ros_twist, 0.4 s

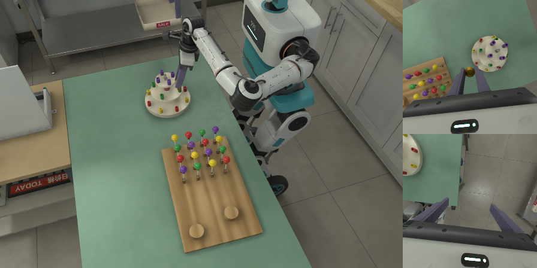R 370 -420 232, 0 0 -100, 0 -100 0, 128. L 481 85 228, 25 -5 -97, -22 -98 0, 28. Base. Camera 676 1048 1148, -18 -59 -79, -96 29 0

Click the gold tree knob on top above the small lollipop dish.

right_twist: {linear: {x: 0.000, y: 0.000, z: 0.000}, angular: {x: 0.00, y: 0.00, z: 0.00}}
right_gripper: {position: 0.128}
left_twist: {linear: {x: 0.057, y: -0.225, z: 0.012}, angular: {x: -0.01, y: 0.00, z: -0.30}}
left_gripper: {position: 0.016}
cmd_vel: {linear: {x: 0.000, y: 0.000}, angular: {z: 0.000}}
